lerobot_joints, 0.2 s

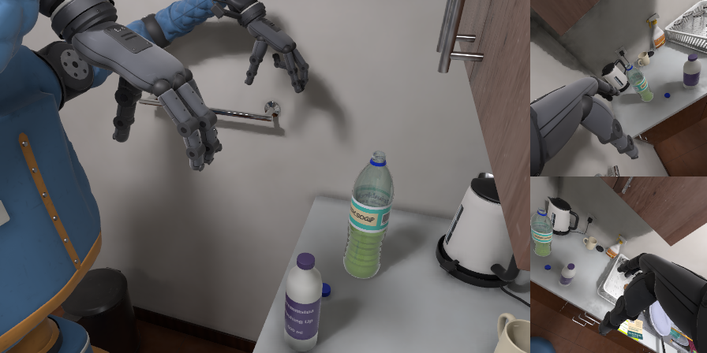R joints 106 12 -62 102 71 -115 80, 432 -9 498, 0 0 -100, 100 0 0, 96, tips 17 -13 122, 29 106 124, 6 107 125, -18 107 121. L joints 28 90 1 111 90 -80 22, 419 468 411, -1 -6 -100, -100 1 1, 96, tips 17 13 122, 29 -106 123, 6 -107 125, -13 -40 67. Torso joints 494. Camera 683 -384 717, -27 81 -53, 95 32 0
{"right_j1.pos": 106.3, "right_j2.pos": 12.0, "right_j3.pos": -62.3, "right_j4.pos": 101.8, "right_j5.pos": 71.4, "right_j6.pos": -115.4, "right_j7.pos": 80.2, "right_grip.pos": 100, "right_thumb_x.pos": 16.8, "right_thumb_y.pos": -12.7, "right_thumb_z.pos": 121.9, "right_index_x.pos": 29.1, "right_index_y.pos": 105.9, "right_index_z.pos": 123.5, "right_middle_x.pos": 5.6, "right_middle_y.pos": 107.0, "right_middle_z.pos": 124.6, "right_ring_x.pos": -18.0, "right_ring_y.pos": 106.8, "right_ring_z.pos": 121.1, "left_j1.pos": 28.0, "left_j2.pos": 89.9, "left_j3.pos": 1.1, "left_j4.pos": 110.7, "left_j5.pos": 89.5, "left_j6.pos": -80.3, "left_j7.pos": 21.8, "left_grip.pos": 100, "left_thumb_x.pos": 16.8, "left_thumb_y.pos": 13.0, "left_thumb_z.pos": 121.8, "left_index_x.pos": 29.1, "left_index_y.pos": -106.0, "left_index_z.pos": 123.5, "left_middle_x.pos": 5.6, "left_middle_y.pos": -106.9, "left_middle_z.pos": 124.6, "left_ring_x.pos": -13.1, "left_ring_y.pos": -40.2, "left_ring_z.pos": 67.0, "t1.pos": 493.8}

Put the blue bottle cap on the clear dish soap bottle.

{"right_j1.pos": 106.9, "right_j2.pos": 12.2, "right_j3.pos": -62.6, "right_j4.pos": 101.7, "right_j5.pos": 71.9, "right_j6.pos": -115.1, "right_j7.pos": 80.2, "right_grip.pos": 100, "right_thumb_x.pos": 16.8, "right_thumb_y.pos": -12.7, "right_thumb_z.pos": 121.9, "right_index_x.pos": 29.1, "right_index_y.pos": 105.9, "right_index_z.pos": 123.5, "right_middle_x.pos": 5.6, "right_middle_y.pos": 107.0, "right_middle_z.pos": 124.6, "right_ring_x.pos": -18.0, "right_ring_y.pos": 106.8, "right_ring_z.pos": 121.1, "left_j1.pos": 36.5, "left_j2.pos": 87.8, "left_j3.pos": -10.7, "left_j4.pos": 110.7, "left_j5.pos": 87.9, "left_j6.pos": -77.0, "left_j7.pos": 22.0, "left_grip.pos": 100, "left_thumb_x.pos": 16.9, "left_thumb_y.pos": 12.6, "left_thumb_z.pos": 122.0, "left_index_x.pos": 29.1, "left_index_y.pos": -106.0, "left_index_z.pos": 123.5, "left_middle_x.pos": 5.6, "left_middle_y.pos": -106.9, "left_middle_z.pos": 124.6, "left_ring_x.pos": -12.9, "left_ring_y.pos": -40.2, "left_ring_z.pos": 66.8, "t1.pos": 492.4}
